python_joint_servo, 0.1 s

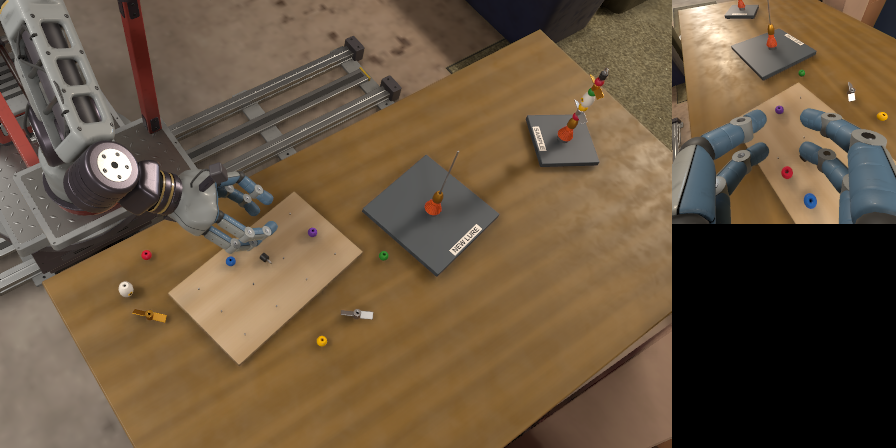R joints 7 -5 115 61 64 -8, 757 139 93, 36 74 -56, 90 -44 0, 31, tips 18 -24 146, 18 23 146, -18 23 146, -18 -24 146. Torso joints 70. Camera 1207 -160 1011, -35 37 -86, 58 81 11
arm.servo_j([0.128, -0.084, 2.005, 1.062, 1.114, -0.132])
arm.gripper.move(0.031)
arm.move_thumb(0.018, -0.024, 0.146)
arm.move_index(0.018, 0.023, 0.146)
arm.move_middle(-0.018, 0.023, 0.146)
arm.move_ring(-0.018, -0.024, 0.146)
torso.move(0.070)

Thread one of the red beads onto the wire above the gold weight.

arm.servo_j([0.155, -0.057, 2.052, 1.073, 1.115, -0.214])
